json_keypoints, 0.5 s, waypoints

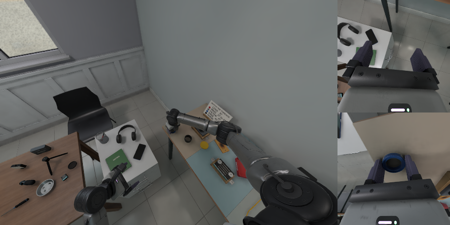R 534 -372 17, 0 0 -100, -15 -99 0, 52. L 427 17 163, 13 -68 -72, -98 0 -18, 94. Base. Camera 217 -51 769, 48 -42 -77, -66 -75 0
{"right": {"points": [533.4, -372.4, 136.8, 539.2, -336.5, 16.9, 528.3, -407.2, 16.6]}, "left": {"points": [411.3, 98.3, 249.4, 370.5, 16.8, 152.7, 482.7, 16.5, 172.8]}, "base": [0.0, 0.0, 0.000]}

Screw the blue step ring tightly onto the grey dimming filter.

{"right": {"points": [515.6, -392.4, 178.3, 501.1, -360.2, 58.5, 530.2, -423.3, 58.2]}, "left": {"points": [411.0, 98.4, 249.5, 370.1, 17.0, 152.9, 482.3, 16.6, 172.9]}, "base": [0.1, 0.4, 0.000]}
